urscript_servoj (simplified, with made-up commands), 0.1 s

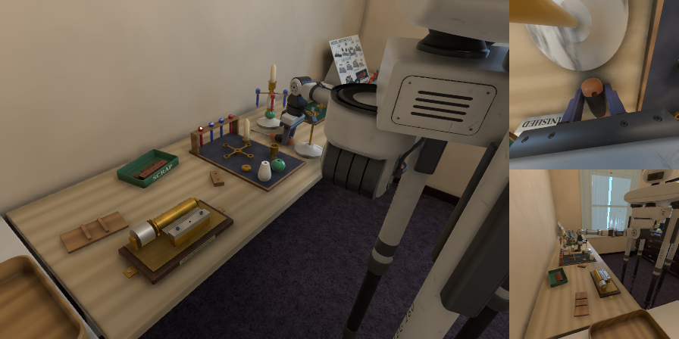R joints 106 78 -84 71 79 -84 160, 475 -598 816, 13 -4 -99, 28 96 0, 37. Torso joints 627. Base. Camera 277 458 1348, 25 -81 -54, -95 -32 5
servoj([1.8545, 1.3588, -1.4647, 1.2373, 1.3810, -1.4667, 2.7873])
rq_move(169)
set_torso([0.627])
set_base([0.000, 0.000, 0.0000])

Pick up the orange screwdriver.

rq_move(255)
